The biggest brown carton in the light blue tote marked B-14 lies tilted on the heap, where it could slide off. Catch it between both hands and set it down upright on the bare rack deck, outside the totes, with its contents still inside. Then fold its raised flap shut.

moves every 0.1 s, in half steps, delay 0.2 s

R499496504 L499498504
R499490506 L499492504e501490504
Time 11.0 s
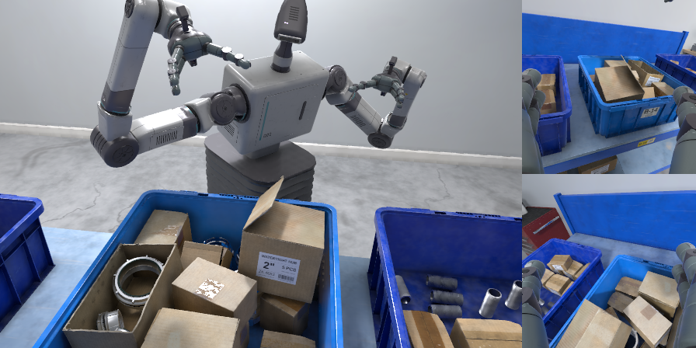C530 R475555446545529416411517458126t500425646i512574647m488574647e401618498 L588598539450507414413491549126t500575645i512426647m488426647e631673637

R497476507498500500500e497482504 L499476506498500500500e503470517
R496460509e495466507 L497460507e501450527
R496446511e492450511 L497448507e501436527
R496440509e489438516 L499442506e500432522
R499448504e489444516 L501448504500500500500e496438520
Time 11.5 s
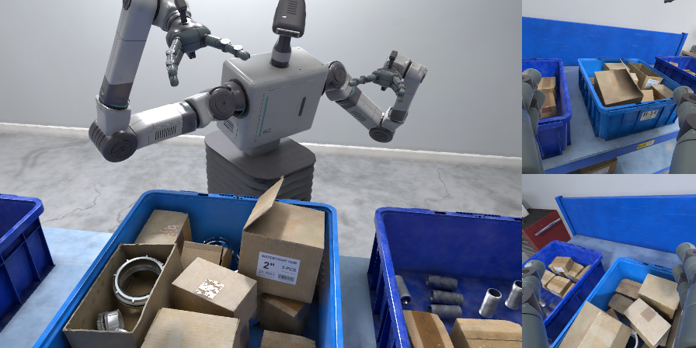C530 R474547447545528415411517458126t500425646i512574647m488574647e400611500 L587590540450507413413492549126t500575645i512426647m488426647e632663642

R502452498e489444516 L502452502e495440517
R502458498e491452513 L502458500e493448517
R502460500e492456511 L502462500e491452515
R502458502e491454513 L500460500e491450515
R502460502e491454513 L500462502e491450517
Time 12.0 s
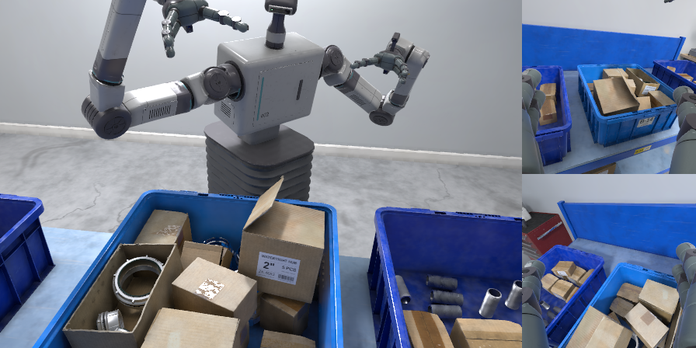C530 R474536447545529415411517458126t500425646i512574647m488574647e398599503 L587579540450507414413492549126t500575645i512426647m488426647e631651646

R502460500e491452513 L502460502e493450515
R504466499e494458509 L504466501e493452517
R504478499e499474504 L504478499502500500500e488460520
R504492499502500500500e502490500 L502492498e493478515
R502500500e502498498 Le499494506
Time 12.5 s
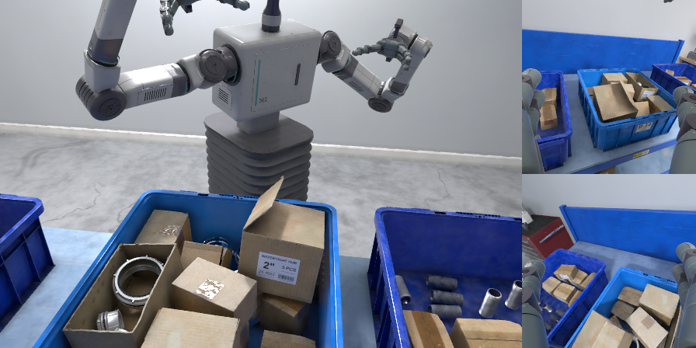C530 R475526446545528415411517458126t500425646i512574647m488574647e396586506 L588569540450507414413492549126t500575645i512426647m488426647e628635651

R502500502500500500500e500498500
L502494502
hold
R499496506500500500500 L497496504
R500504508504500499500 L493502497502502500500
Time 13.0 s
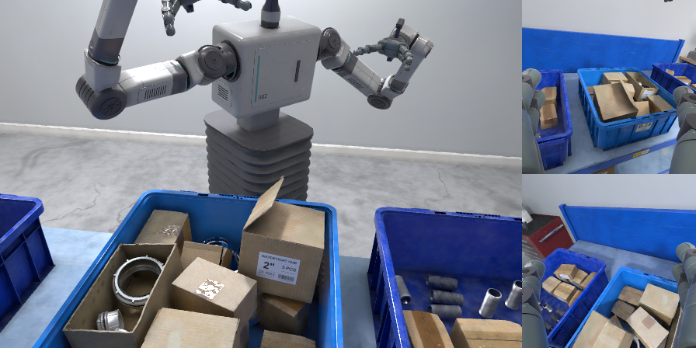C530 R475527445545529416411517458126t500425646i512574647m488574647e396587506 L588570539450508414413491549126t500575645i512426647m488426647e628635652

R504518509509500496500 L487508485504504501500
R508534510516498493500 L479516470508506502500
R512548511522498490500 L472524454512510502500
R513560515527498487500 L464532442514512503500
R515566517530498483500 L460536435516514503500
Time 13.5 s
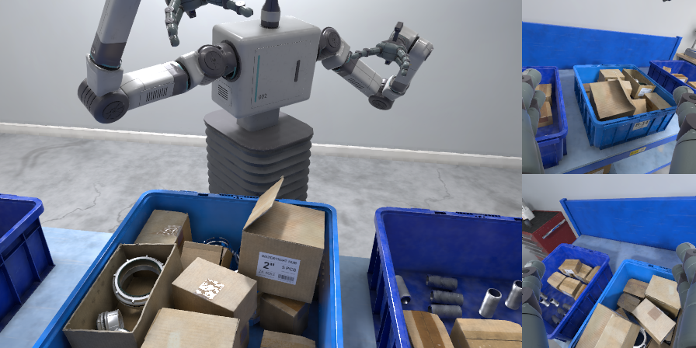C530 R476533447547534419412524459126t500425646i512574647m488574647e397589505 L584573534447511416415488552126t500575645i512426647m488426647e629634648

R517572519534498482500 L456540432518514503500
R517570518534498484500 L456538432518514503500
R517572519533496486500 L456538432516514503500
R517572519531496486500 L458538435516514503500
R519572520534498484500 L458540433518514503500
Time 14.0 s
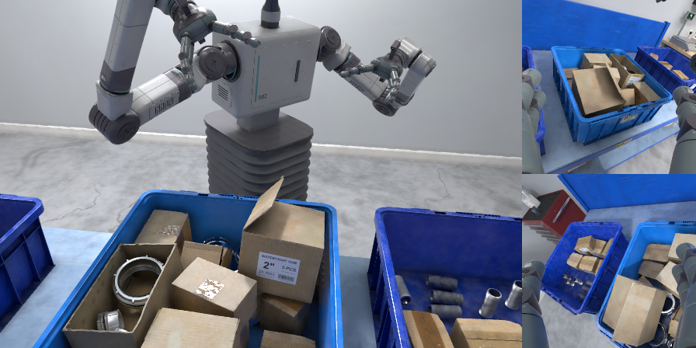C530 R481554451555550433418549469126t500425646i512574647m488574647e404606502 L572585514435522427424476560126t500575645i512426647m488426647e628633626

R519572518534498484500 L458540433518514503500
R517572518534498484500 L458538433516514503500
R517574518534496484500 L456538432516514503500
R517574518533496486500e515556529 L456538430518514503500
R517572518531498486500e499546538 L458540431518514501500
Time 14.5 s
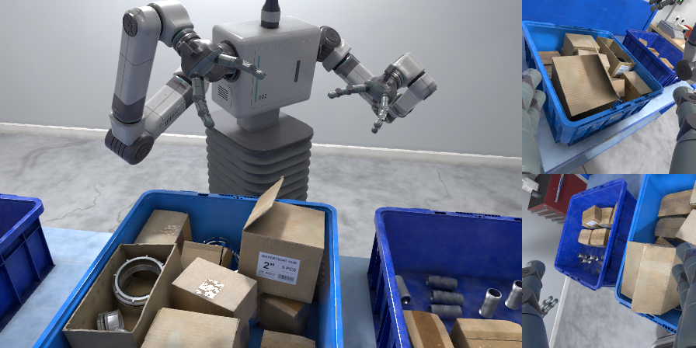C530 R486574455565558451428568485126t500425646i512574647m488574647e411623506 L560597496425530441433464566126t500575645i512426647m488426647e622632606

R517572518532498484500e503548539 L458540433516514501500
R519576518534498484500 L456542432516514503500
R519576518534498484500 L456540430516514503500
R517574516531498486500 L460544433516512503500
R515582517529496487500 L461554439516512503500
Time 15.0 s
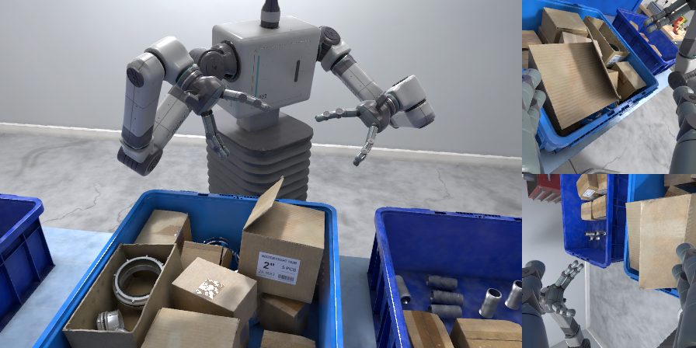C530 R491593459573560468437578503126t500425646i512574647m488574647e413635514 L550607479418536455443453567126t500575645i512426647m488426647e613628591

R513582515525496488500 L467562449514510503500
R511576514518498491500e522546553 L473564460510508500500
R510566512514500492500 L479560470506504501500
R508546510509500496500 L489542482502502500500
R505530507 L494530491
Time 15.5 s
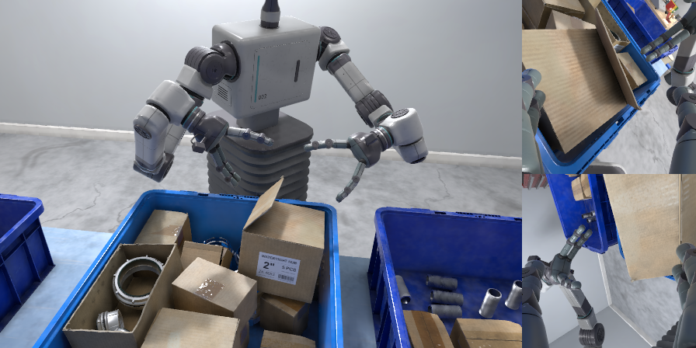C530 R494616462581557484447582521126t500425646i512574647m488574647e419650530 L540625464413539469451444567126t500575645i512426647m488426647e597622575

R502512502502500500500 L498512498502500498500
R500500502
L502494502500500500500
hold
L499496504
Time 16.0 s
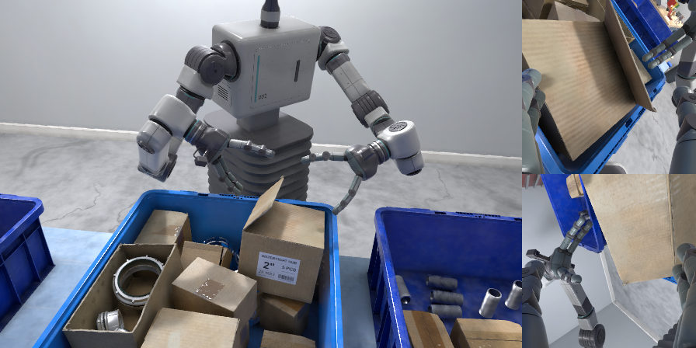C530 R495620463581557485447582523126t500425646i512574647m488574647e419652533 L539629463413539470451443566126t500575645i512426647m488426647e594621573

hold
hold
R501494504 L501494506
R501492506
hold
L501496504
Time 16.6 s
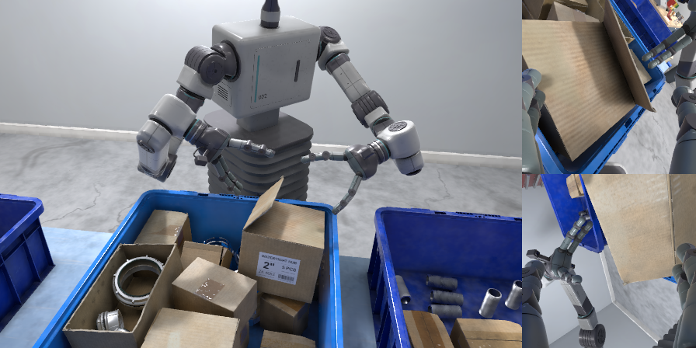C530 R495620463581557485447582523126t500425646i512574647m488574647e419652533 L539629463413539470451443566126t500575645i512426647m488426647e595621573

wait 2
R498508500 L497506504
R495520495500498500500 L493520503
R490534490 L491536502
R488544488500498498500 L489544502500502502500
R490544488e508512520 L489542502
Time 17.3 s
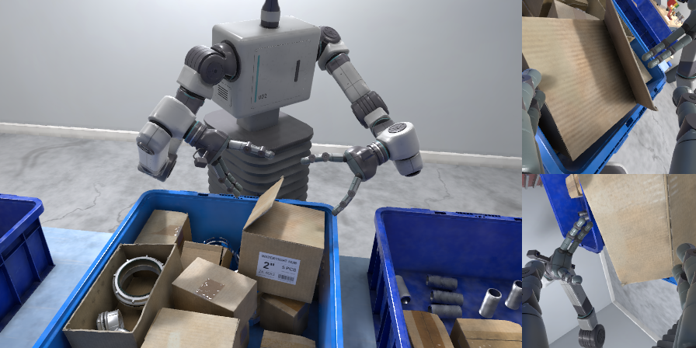C530 R495622463581557486447582523126t500425646i512574647m488574647e419652534 L539631463413539470451443566126t500575645i512426647m488426647e594622574

R494538491500498500500e508510514 L487532502
R499534494e506506509 L484526501
R503530496 L482520501
R503526496 L480514500
R503524496 L477512502
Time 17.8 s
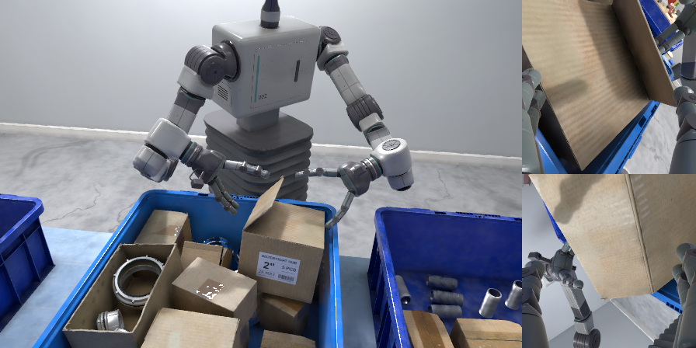C530 R493633459582556487447582522126t500425646i512574647m488574647e420655539 L535641462412538471453442567126t500575645i512426647m488426646e590625574

R502516498 L474512507502502500500m500503501
R502510498 L475514514
R502504500 L478508518i500504502m500505502
R504500503 L486506522
L490504522i500505502m500506503
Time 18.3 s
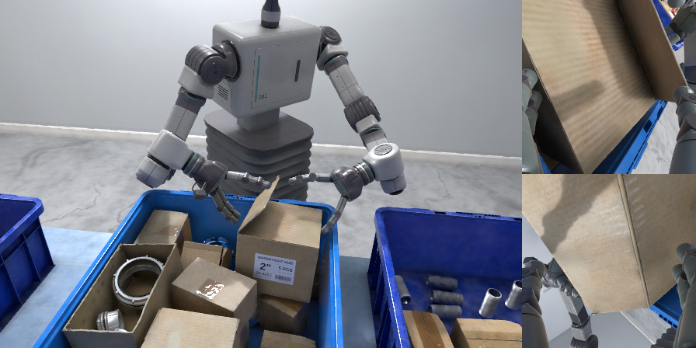C530 R493640458582556487447582522126t500425646i512574647m488574647e421656541 L531645463413539470452443567126t500575645i512423645m488423645e589628575

R504496503 L492504519i500506502m500507503
hold
R500496502 Li500506502m500506502
hold
Li500505502m500505502
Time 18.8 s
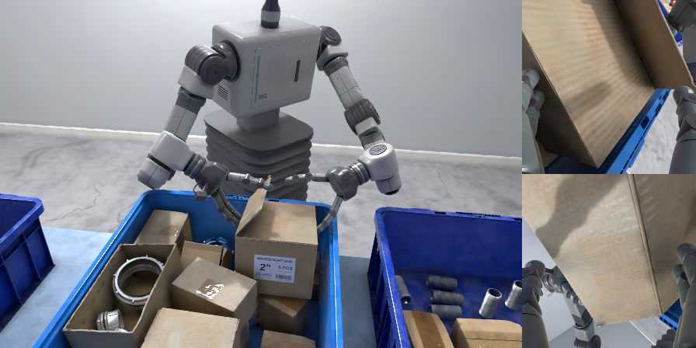C530 R494640458582556487447582522126t500425646i512574647m488574647e421656541 L530646466413539470452443567126t500575645i512425646m488426646e590630577

hold
R501496504 L497496507i500505502
R503496507498500502500 L500496512502502500500
R504498511494496501500 L502494521504500499500
R507498516489494502500 L506494534507496497500e514518521
R509500518487492504500 L506498544511492496500i500504502m500503501e523524531
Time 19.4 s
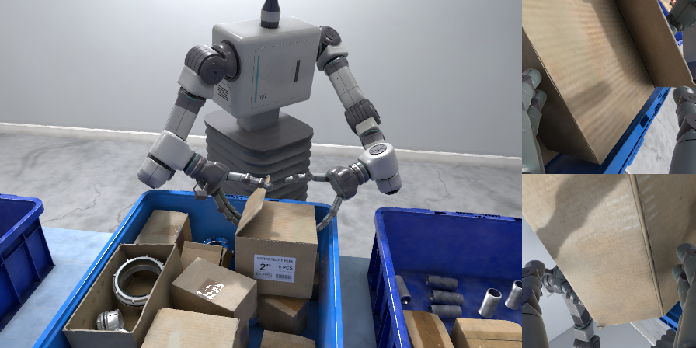C530 R494640458581557487447582521126t500425646i512574647m488574647e421656541 L530646467413540470451443566126t500575646i512426647m488427647e590630577

R508502520485490505500 L500502551514490492500i500503502m500502501
R508504520483488503500 L496506552514490490500
R507504518485490503500 L493506548512492492500i500503501m500501500
R508504514489492504500 L491506537509494496500i500503501m500501500
R512502511491494502500 L487502524
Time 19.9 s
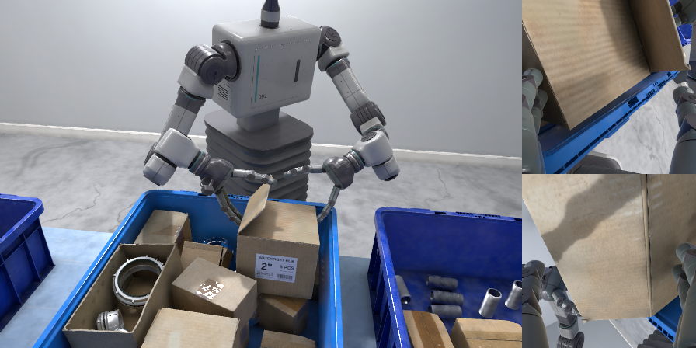C530 R496641462581557486443582506126t500425646i512574647m488574647e420656545 L531648478419549468442440556126t500575646i512427648m488428648e598636586

R517500507 L483500513502500500500i500502500m500501500
R519500506e513506496 L480498506m500501500
R521500506 L475498503m500502501
R525500507i500497501m500497501 L471496501i500507503
R527502505i500495502m500495502 L469496500i500510505m500507504
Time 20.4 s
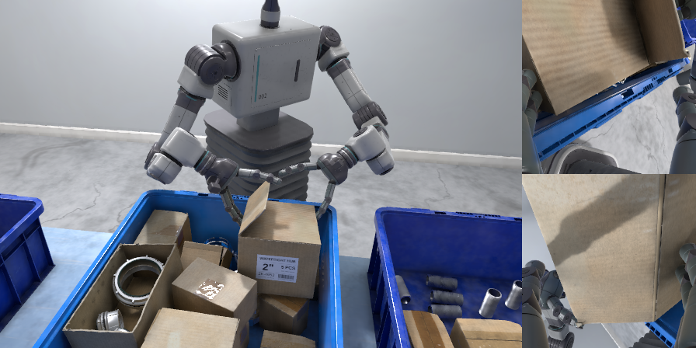C530 R499642463580559486441581500126t500425646i512577645m488577645e420657545 L528649482421552467439440552126t500575646i512421644m488422645e601637589

R526504505i500492504m500492504 L469498500i500514506m500511505
R521506506i500489505m500489505 L473498501i500517507m500514506
R517506505i500486506m500486506 Li500521509m500518508
Ri500483507m500483507 Li500523509m500520508
Ri500481508m500481508 Li500525509m500522508
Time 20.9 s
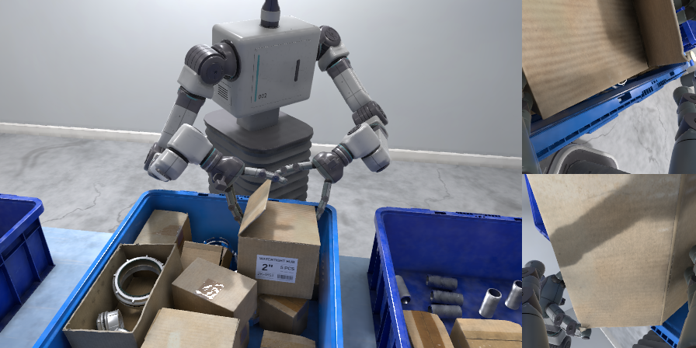C530 R502641464577562486438578499126t500425645i512583642m488583642e420656543 L526648481423554465436441550126t500575645i512415642m488416642e601636589

Ri500480508m500480508 L477498502i500527510m500524509
R519504506i500478509m500478509 L475498501i500528510m500524509
R523504507i500477509m500477509 L471496503i500529510m500525509
R527504507i500475509m500475509 L465496501i500530510m500526509
R529504508i500473509m500473509 L463496501i500532510m500528509
R531504510i500471510m500471510 L461496501i500534510m500530509
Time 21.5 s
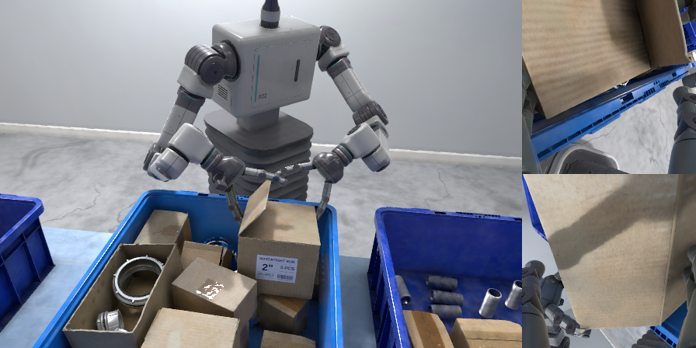C530 R502642464577563485437577500126t500425645i512582643m488583643e420656542 L526649481424554464435442549126t500575646i512418643m488419643e601636589

Ri500469510m500469510 Li500535511m500531510
Ri500467511m500467511 Li500537511m500533510
Ri500466511m500465511 Li500539511m500535510
Ri500464511m500464511 Li500541510m500536510
R527500507i500463511m500462511e519514520 L462490505i500542510m500538510
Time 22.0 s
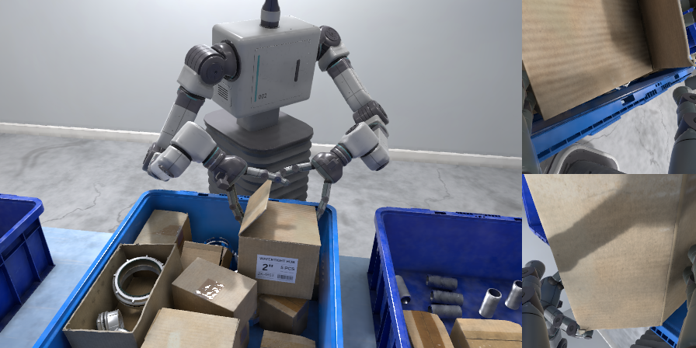C530 R503642464575564485435576499126t500425646i512582643m488582643e420655541 L526649481425555463434442548126t500575646i512418643m488419643e601636588

R527488507i500461510m500461510e493490517 L460478505i500543510m500539510e474488487
R527472509i500460510m500460510e473462513 L460460505i500544510m500539510e474464487
R526452511500498478500i500458510m500458510e467442512 L460438505i500545510m500541510e472446486
R526440515i500457510m500456510e472438507 L458430508i500547510m500542510e470442486
R526438515i500455510m500455510e479442502 L458428508i500548510m500542510e468444486
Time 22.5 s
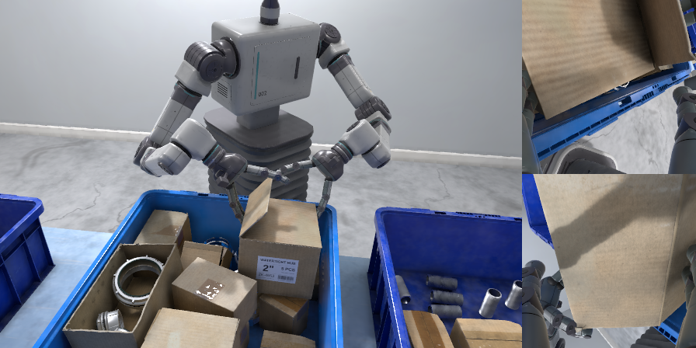C530 R503639463575564486435576499126t500425646i512582643m488582643e414649540 L526646480426556464433442547126t500575646i512419644m488420644e602632588

R526446511i500454510m500453510e491450504 L458434506i500549510m500543510e464450487
R529454510i500453509m500452510e498458510 L458442504i500550509m500543509e460456488
R529454510i500452509m500451510e500460510 L457442502i500550509m500543509e460458488
R528454512i500451509m500450510e500460510 L455442503i500550508m500543508e460458486
R528456512i500451509m500449509e500462510 L454442505m500544508e460460486
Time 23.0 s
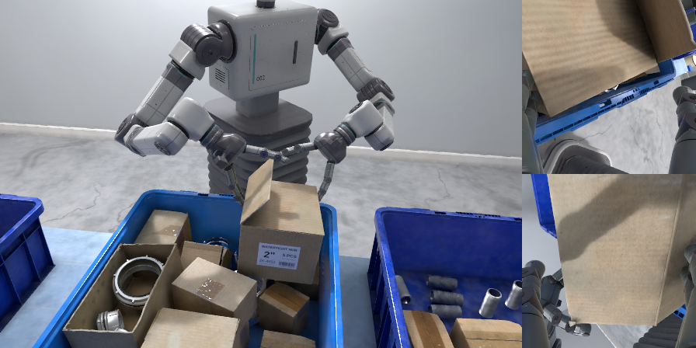C530 R502625463576564486435576498126t500425646i512580644m488580644e404629538 L527633481426556464433441546126t500575646i512422645m488423645e602615589

R530456514i500451508m500449509e500462510 L454442505i500550508e460462486
R530456514504500480500i500451508m500449508e500462508 L452444505m500544508e458464486
R530462512i500450508e500462510 L452450505e456466485
R530474512m500450508e500470512 L453460503m500545508e456474485
Re502490513 Le458490484
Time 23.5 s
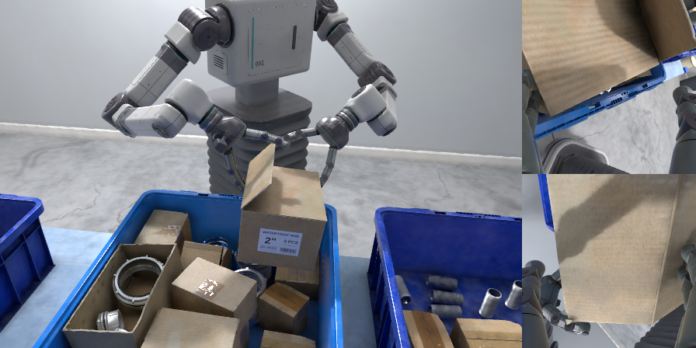C530 R502615463575565486435576498126t500425646i512577645m488578645e399612536 L527622481426557464433441546126t500575646i512422645m488424646e602601590

hold
L450484505m500546507
hold
Lm500546507
Lm500546507
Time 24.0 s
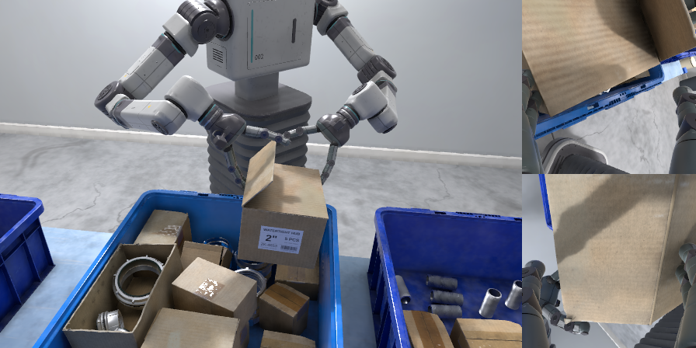C530 R502614463575565486434576499126t500425646i512576646m488576645e395603536 L527621480426557464433441545126t500575646i512423645m488425646e601597591

hold
hold
hold
hold
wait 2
Lm500545507
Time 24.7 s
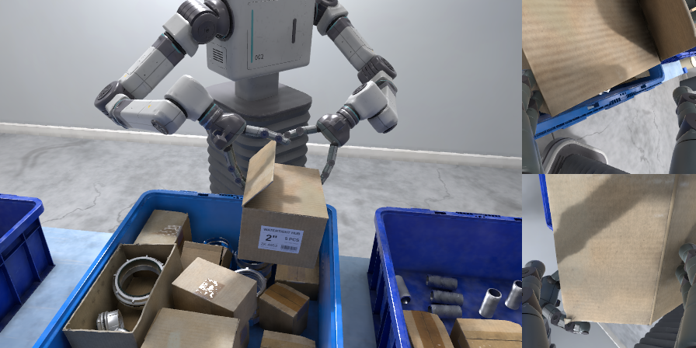C530 R502614463575565486434575498126t500425646i512576646m488576645e395603536 L527621480426557464433441545126t500575646i512423645m488425646e601597591

hold
hold
Rm500452508
hold
hold
hold
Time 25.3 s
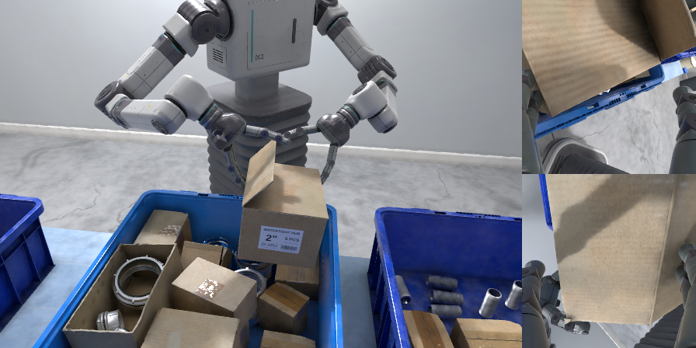C530 R502613463575565486434575498126t500425646i512576646m488576645e395603536 L527621480426557464433441545126t500575646i512423645m488425646e601597591

hold
hold
Lm500544507
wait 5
Lm500544508
hold
hold
hold
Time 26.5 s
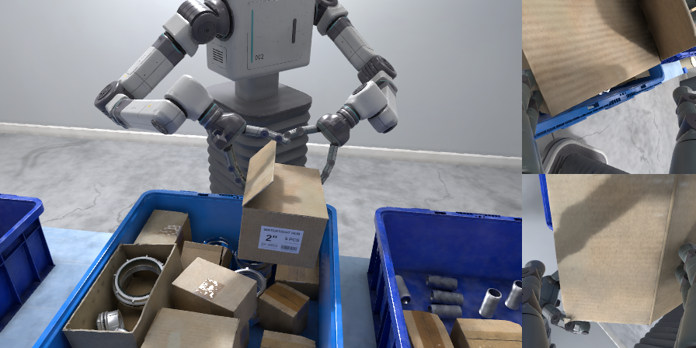C530 R502613463575565486434575498126t500425646i512575646m488576646e395603536 L527621481426557464433441545126t500575646i512423645m488425646e601597591

hold
hold
Le470500478
Le482486476
L448476504e489478473
Le487478473
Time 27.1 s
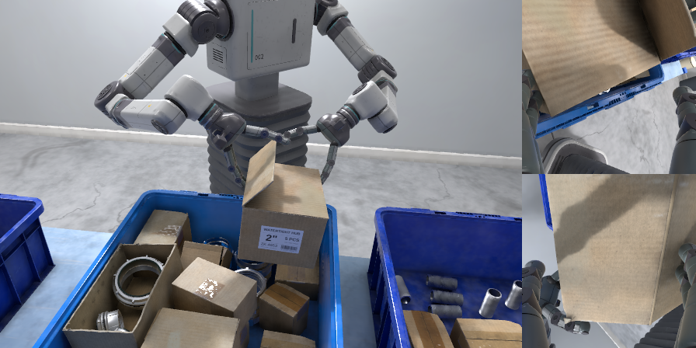C530 R502613463575565486434575498126t500425646i512575646m488576645e395603536 L527621481426557464433441545126t500575646i512423645m488425646e602596591

Lm500545507e485476473
R530490514 L448476504e483480474
R528488515504502478500 L446472506491520513500e476492475
R523482519503502476500 L441466509
R516470521503502474500m500453507 L437454512492520511500
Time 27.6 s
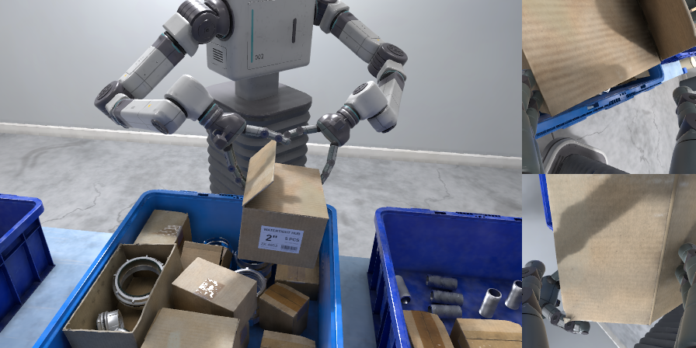C530 R502613463575565486434575498126t500425646i512575646m488576646e395603536 L528621480426557464433441545126t500575646i512423645m488425646e608585589

R510462524503504472500 L430444515490522508500
R496460530501506472500 L419438519491524506500m500545507
R483460535502506470500 L408442523491524504500
R470464541502506470500 L395450529491526504500
R461472543501506472500 L383458535493526507500
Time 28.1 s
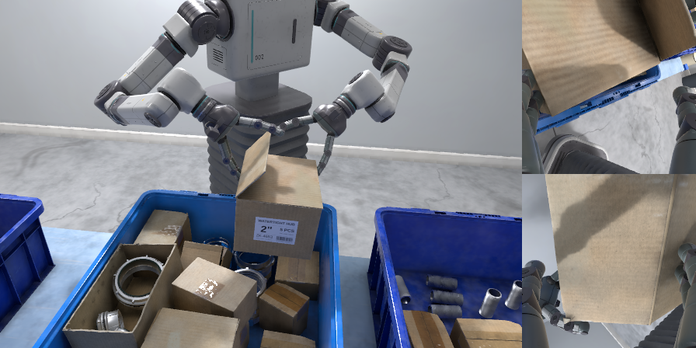C530 R496607466577561483438578500126t500425646i512575646m488576646e392605544 L523613483428560466431444547126t500575646i512423646m488425646e609576586

R452482546501508474500 L376468539492526509500
R446488549501508474500 L370474540492526511500
R443490550501506474500 L367480544492526509500
R446488549501506474500 L369480544494526509500
R446490547501506474500 L367480546494526511500m500545507
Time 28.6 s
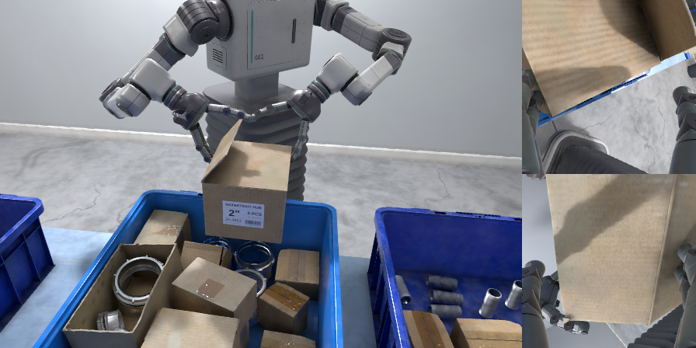C530 R479604474579557478442582504126t500425646i512575646m488576646e390608562 L507608489429564470431449551126t500575646i512423646m488426646e606572581

R446490547499506475500 L369482544494526511500
R446492547499506475500 L369484546493526513500e431520466
R447492545498506477500m500454507 L369486546495526513500
R447494543500506478500 L369488546495526513500
R447496543498506477500 L369490548495526515500
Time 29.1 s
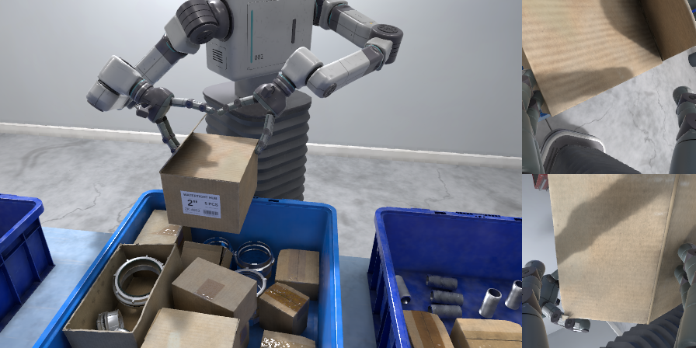C530 R456603484580554473446584507126t500425646i512575646m488575646e392609585 L485608497430566474433451556126t500575646i512423646m488426646e597567574

R447496543498506479500 L369490548495526515500
R452496540498506479500m500454508 L372488549495526515500
R454498538498506477500 L377492548495526515500
R459502535496506477500 L381496546495524515500
R472508529496504479500 L392500542497522516500
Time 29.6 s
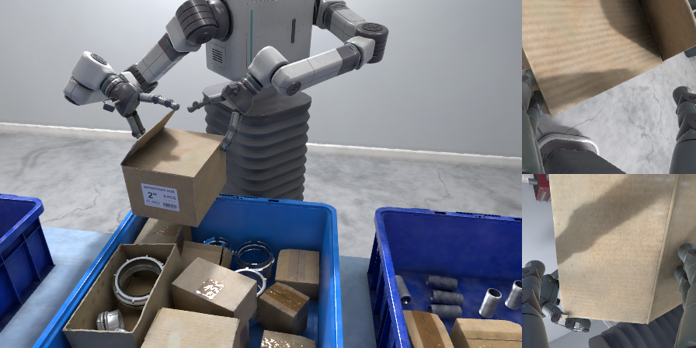C530 R434605494577554467446584511126t500425646i512575646m488576646e395606601 L463609504428567480437451561126t500575646i512423646m488426646e584566568

R483512523 L403504540497522516500
R499516516496500479500 L420510535497522516500
R512520511496500479500 L433512532
R523518507496500479500 L444508528
R530512502 L450502525e464540505
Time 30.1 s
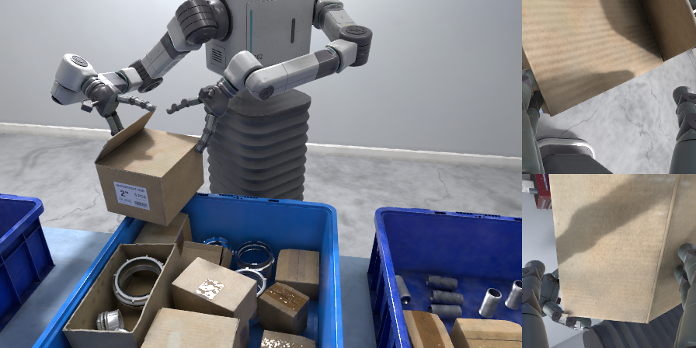C530 R418609501576554463447584514126t500425646i512575646m488575646e399604609 L448613509427567483441452564126t500575646i512423646m488426646e573568566

R535506499 L455498524e465532501
R537502497 L455496524e467532502
L455496522
Rm500455507
Ri500455506
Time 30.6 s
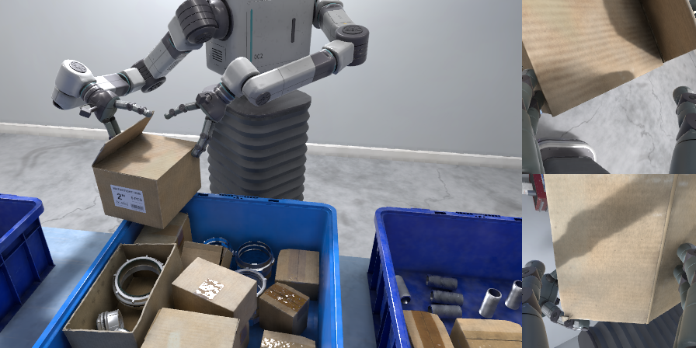C530 R416613502575554462447584514126t500425646i512574647m488574646e400605611 L446617510427566483441452565126t500575646i512425646m488427647e571567565

hold
Ri500456506
Lm500543507
Lm500542507
hold
Ri500457506
Rm500457507
Lm500541507
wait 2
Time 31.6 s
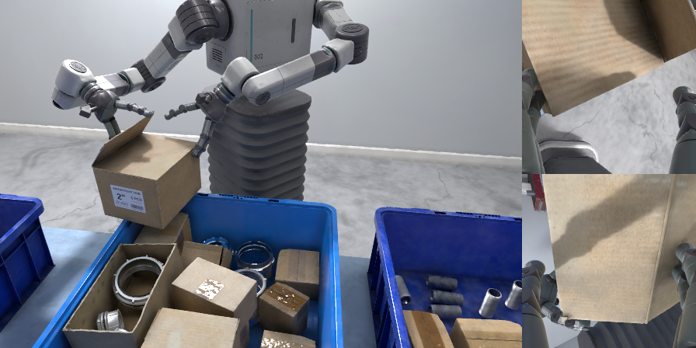C530 R416613502575555463447583514126t500425646i512573647m488574647e400604611 L446617510428567482441453566126t500575646i512425646m488427647e571566565

Ri500458506m500457506
Lm500540507
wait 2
Ri500459506
Rm500458507
R537498497 Lm500539508
R533498498i500460506m500459507 L461492523
R527496499 L468492520
R518496499 L479492516
R510494502i500462505m500461506 L491492515m500537506
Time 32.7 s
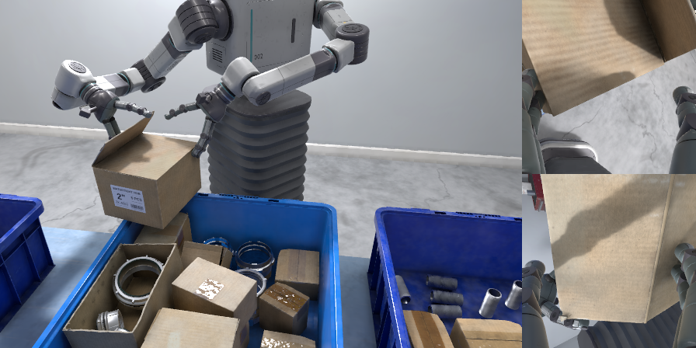C530 R415613502575554463447584514126t500425646i512572647m488572647e400604611 L447617510428567482441453565126t500575646i512426647m488428648e571566565

R501492504i500465505 L500492512501516516500i500542505m500533505
R499490506497498483500i500469504m500466505 L504492511497516516500i500537504m500527504
R501492504501498486500i500476503m500472504 L506494513490514519500i500530502m500519502
R506494501504498489500i500483502m500478503 L507498516483514523500i500524502m500510501
R510496500507496493500i500490501m500484502 L506504520477514526500i500517501m500503500
